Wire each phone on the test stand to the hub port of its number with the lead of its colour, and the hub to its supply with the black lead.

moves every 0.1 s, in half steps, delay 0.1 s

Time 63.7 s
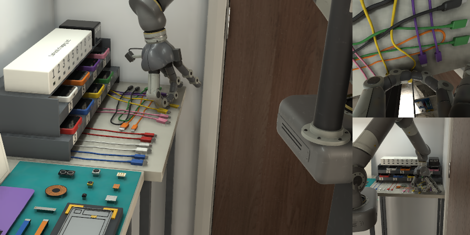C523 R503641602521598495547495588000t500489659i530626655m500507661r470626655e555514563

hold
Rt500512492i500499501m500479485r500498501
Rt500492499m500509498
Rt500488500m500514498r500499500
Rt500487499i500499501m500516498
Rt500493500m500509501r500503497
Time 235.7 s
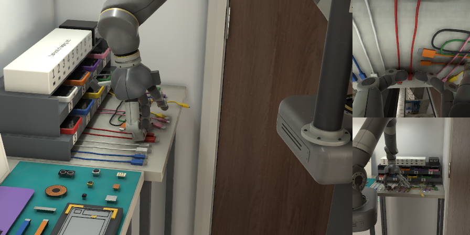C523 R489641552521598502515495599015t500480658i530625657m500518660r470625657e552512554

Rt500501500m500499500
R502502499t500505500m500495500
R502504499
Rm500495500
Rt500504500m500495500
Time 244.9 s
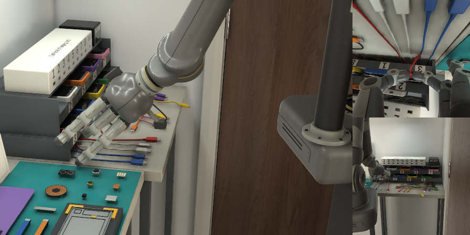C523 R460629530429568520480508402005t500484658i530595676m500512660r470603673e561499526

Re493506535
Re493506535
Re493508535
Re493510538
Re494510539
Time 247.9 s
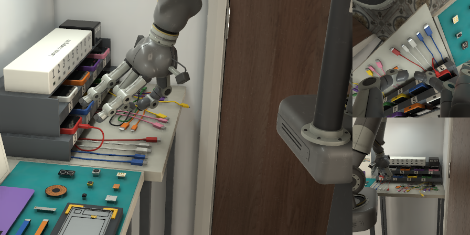C523 R488620544472596508418480447011t500482658i530623659m500516660r470622659e586495559

R555504603473602491500
R549508608479602489500e516502511
R543512610484602486500e500510519
R541516611487602482500e484516527
R534520604491602482500e473520529
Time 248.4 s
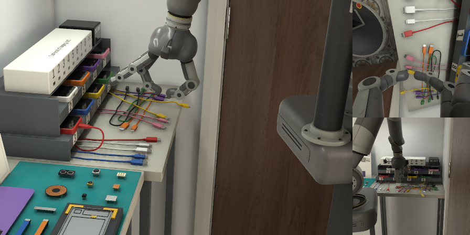C523 R502622573488599505411488543011t500482658i530623659m500516660r470622660e589496563

R530522592496602482500e466524528
R524524579502596480500
R516524563507590481500
R510520546510578482500
R507516533508564483500
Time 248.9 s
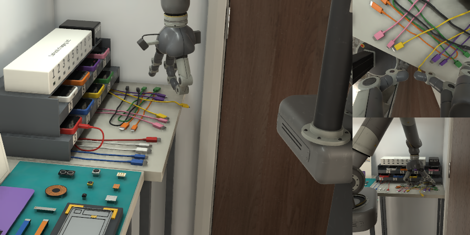C523 R509629596510599504481498598011t500482658i530623659m500516660r470622660e578503569

R504514526505550485500
R503512519503536489500
R502508511503522493500
hold
hold
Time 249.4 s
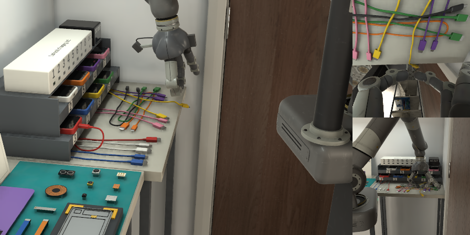C523 R510632601521598501518495598011t500482658i530623659m500516660r470622660e572508572

hold
hold
R488510500500504500500
R478520502500508500500
R476526503500508500500
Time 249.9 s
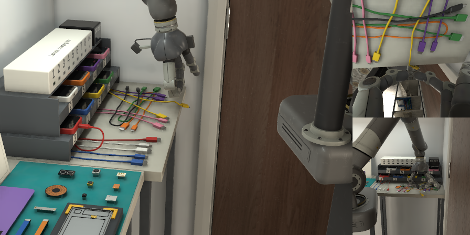C523 R508634601521598501521495598011t500482658i530623659m500516660r470622660e570510573

R479528501500508500500
R488526500
R496522500
hold
R502502499
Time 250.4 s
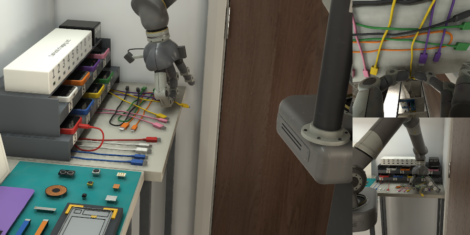C523 R505640601522598500524495597011t500482658i530623659m500516660r470622660e566514575

hold
hold
Rt500505500i500502498m500495500r500503497
hold
Rt500505500m500495500
Rt500504500m500494500r500503497
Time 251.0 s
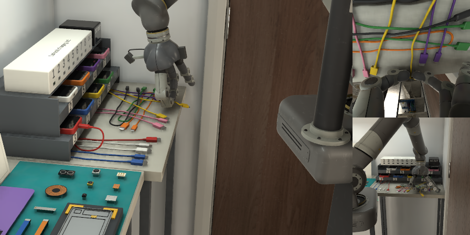C523 R505640601521598500524495597003t500486658i530622659m500512660r470621660e566514575

Rt500504500m500495500
Rt500504500m500494500
Rt500505499m500494499
Rt500505499m500494499
Rt500504497i500502498m500493496r500503497
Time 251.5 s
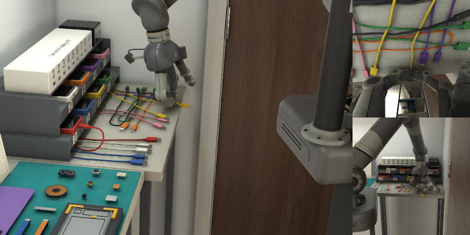C523 R505640601521598500524495597000t500489660i530622659m500508662r470621661e566514575

Rt500510493i500499501m500484489r500500499
Rt500515489i500495504m500476482r500497503
Rt500516489i500492506m500475481r500494505
R497500499500506500500i500491507m500475482r500494505
R492500498502514499500i500492506r500493505
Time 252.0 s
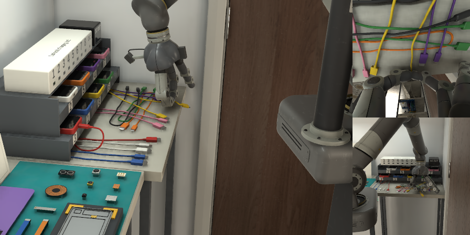C523 R505640601521598500526495596000t500490658i530615665m500507661r470615666e565514575

R486502497503520498500i500492505
R481502493503526498500i500494504r500496503
R480502494504530500500i500495503r500496503
R480504494503530498500i500493504
R482504495502528499500i500495503r500499501
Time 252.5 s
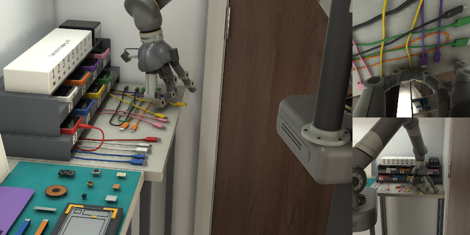C523 R500640600523597498549491587000t500490658i530606671m500508661r470608671e561517574

R485506495502524499500i500495503
R490504495502516499500i500495503
hold
hold
Ri500496502
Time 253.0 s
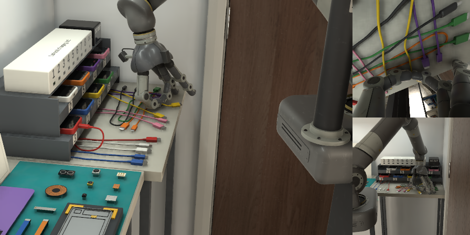C523 R497641599523597497559489580000t500490658i530605671m500508661r470606671e558518573

hold
Ri500496502
Ri500494503
hold
Ri500494503
R499502498498502501500i500493503
R496502493497506502500i500493504
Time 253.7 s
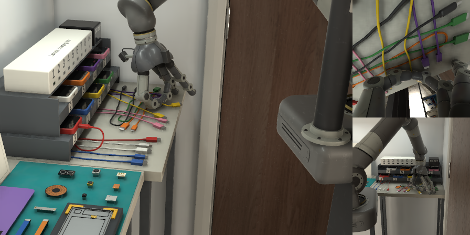C523 R498641599523597497559488580000t500490658i530604672m500508661r470606671e558518573

R492500491497508502500i500492504
R492502491495510503500
R495502492495508503500
hold
R500504496
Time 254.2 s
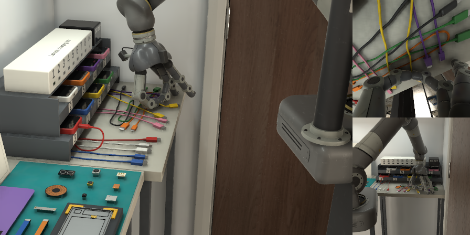C523 R496640597522597494564490576000t500490658i530604672m500508661r470606671e558518573

Ri500492504
hold
hold
Rt500513491i500495503m500478485r500504498
Rt500504495i500505497m500490492r500510493
Rt500494499i500511493m500505497r500516488
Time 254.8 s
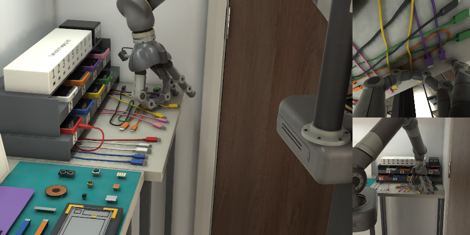C523 R496640597522597494565490576000t500490659i530604672m500508661r470608671e558518573

Rt500490500i500519486m500510499
Rt500490500i500518486m500512500r500510492
Ri500512491m500508501r500505496
Rt500498500m500503501r500504496
Ri500501500r500502498
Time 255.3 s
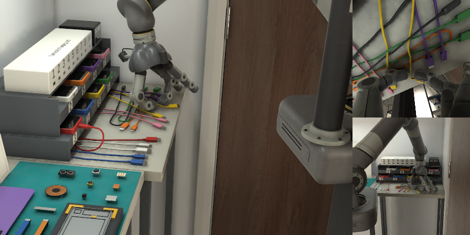C523 R496641597521597493565491576016t500480658i530625656m500518660r470624658e558518574

Rm500499500r500502498
hold
hold
hold
R500494500i500502498r500503497
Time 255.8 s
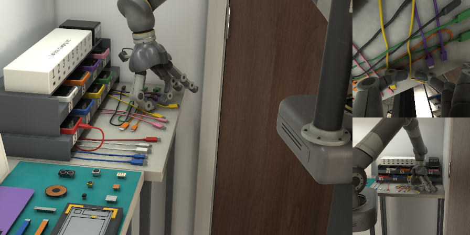C523 R496641597521597493565492576015t500480658i530623658m500518660r470623659e558518574

R503482501
R507474500500494500500
R510470501500482500500
R513476501500466500500
R517488501498450501500
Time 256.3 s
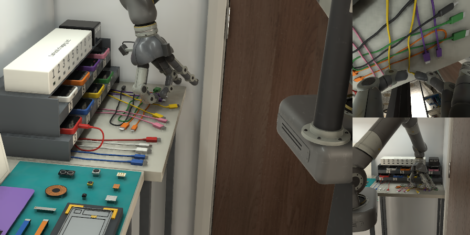C523 R498635597522598496553492584015t500480658i530623659m500518660r470622659e561514572

R521496503497438499500
R521498503497430499500
R521496503498430501500
R523496502500434500500
R520498502499442498500
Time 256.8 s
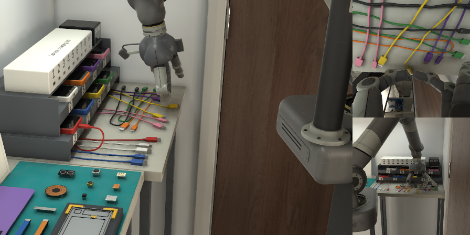C523 R504634598520598508492494599015t500480658i530623659m500518660r470622659e567509570

R515498502497450499500
R511498503498460501500e521490503
R510498501500470500500
R507500500500482500500
R503500501500494500500
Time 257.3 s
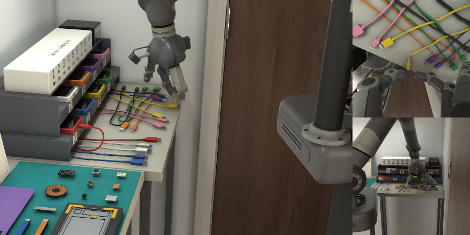C523 R506634599517598513458495591015t500480658i530623659m500518660r470622659e572507570

hold
hold
hold
hold
R494506494507500503500
R488514489513502506500
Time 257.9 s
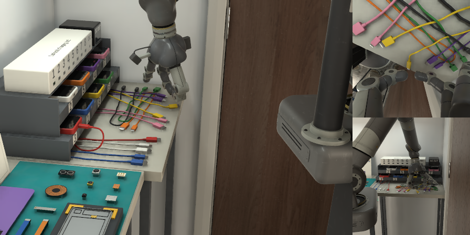C523 R506634599516598515458493591015t500480658i530623659m500518660r470622659e571506569

R486518485518504505500
R486518490515504505500
R491520494509500504500
R496518498
R501514497
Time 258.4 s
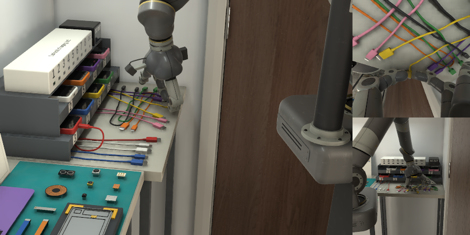C523 R503639596513596525460482590015t500480658i530623659m500518660r470622659e567507566

R500510500
R500506500
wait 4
Rt500501500i500502498m500498500r500502498
Rt500504498i500499500m500494497r500500499
Rt500507496i500496503m500488494r500497503
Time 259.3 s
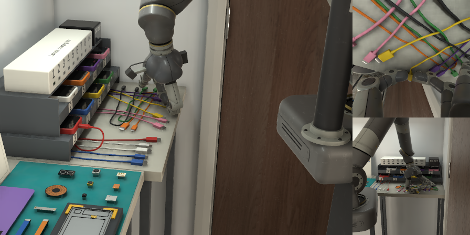C523 R503641596512596525460482590012t500481657i530622660m500516660r470621660e566507566

Rt500509496i500493506m500486493r500494505
Ri500494505m500491496r500493505
Rt500504499i500493505m500495499r500491507
Rt500503498m500497499
Rt500502499m500499500r500493505
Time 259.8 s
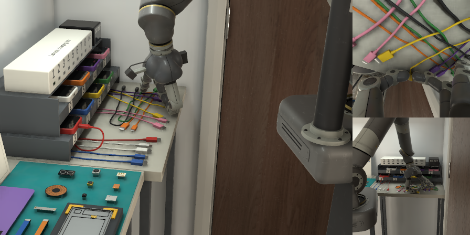C523 R503641596512596525460482590005t500484657i530610669m500512658r470611668e566507566

Rt500501499r500498501
Ri500501499m500501500r500503498
Rt500501500i500504497m500500501r500506495
Ri500505496r500510493
Rm500500501r500509493
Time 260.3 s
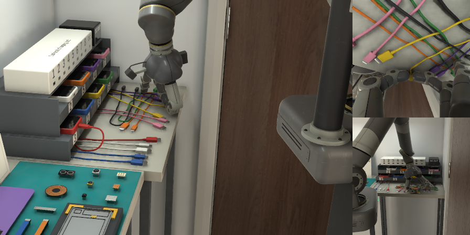C523 R503641596512596525460482590006t500484657i530611668m500513659r470610669e566507566

Ri500504497r500509493
Ri500504497r500507494
Rt500503499i500504497m500495498
Rt500508496i500499500m500488493r500503497
Rt500513493i500494504m500480488r500500499
Rt500514492i500492505m500479487r500497502
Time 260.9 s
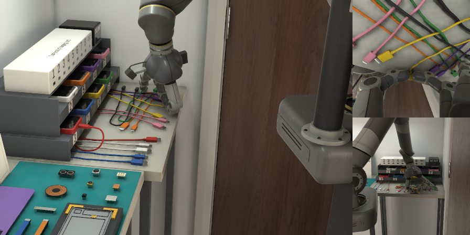C523 R503641596512596525460482590005t500485657i530615665m500513659r470614666e566507566

Ri500492505m500478486r500497502
Rt500515491i500492505r500499501
Ri500492505
Ri500492505r500501499
Ri500491504
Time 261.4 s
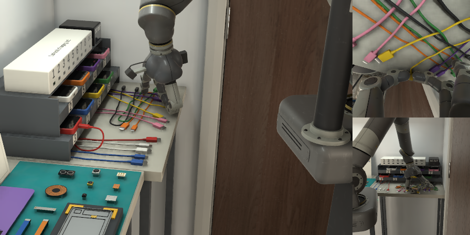C523 R503641596512596525460482590005t500485658i530603672m500513660r470609670e566507566

hold
Ri500495502r500497502
Rr500495503
hold
R501500502m500477486r500498501
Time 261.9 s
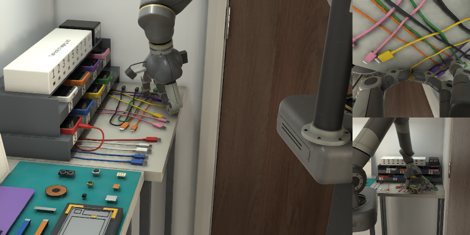C523 R503641596512596525460482590005t500485658i530595676m500513660r470605672e566507566

R501494502r500499501
R502488499502504499500
R501480494504510500500
R501480490503518498500t500516489r500504498
R505486485502528496500
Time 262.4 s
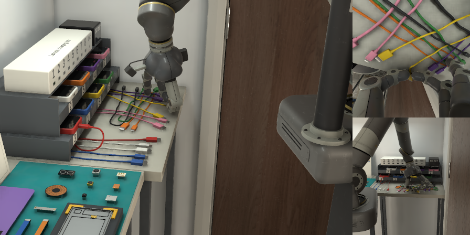C523 R503638595514595526465480592000t500483661i530594676m500506655r470603673e566506564

R507494484502536496500t500517489m500486494
R508496479501542497500
R510496478501544497500
R507496481501540497500t500516489m500484492
R507498484499534498500t500516489
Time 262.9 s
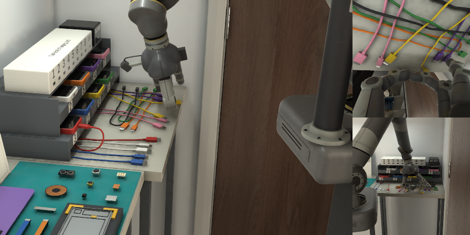C523 R506636590525595520500479598000t500487659i530594676m500504655r470606672e563507562

R504500488499522498500
R502500496499508498500i500498501m500485492r500501499
Rt500512492i500491503m500490496r500497502
Rt500508494m500495499r500495503
R501500502500496500500t500506495i500495502m500498500r500499501
